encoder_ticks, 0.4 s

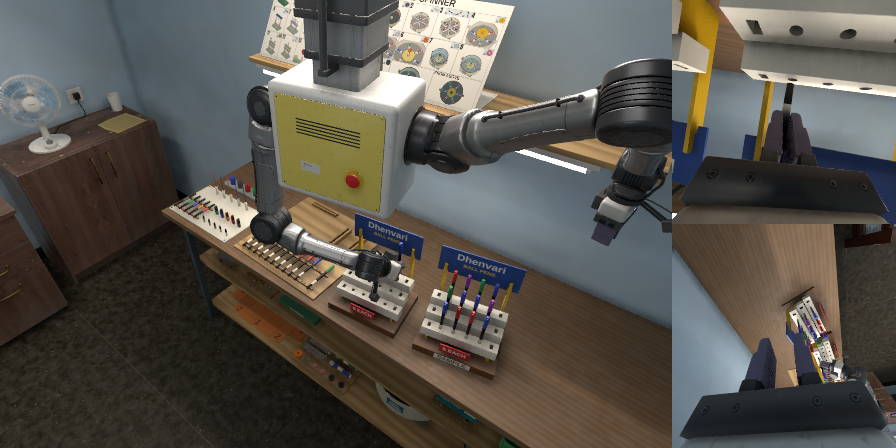R joints 38 137 -77 128 107 -48 -82, 130 -591 533, 0 0 -100, -94 33 0, 24. L joints -7 8 -85 95 -61 -72 81, 150 -109 191, 78 -22 -58, 27 96 0, 8. Torso joints 654. Base. Camera -807 -414 1171, 68 37 -63, 48 -88 -1
2475,3604,1168,3500,3265,1501,1112,24,1964,2133,1076,3129,1360,1231,2966,8,654,0,0,2048

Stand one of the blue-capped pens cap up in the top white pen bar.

2475,3604,1168,3500,3265,1501,1112,24,1967,2128,1081,3075,1349,1258,3008,6,654,0,0,2048
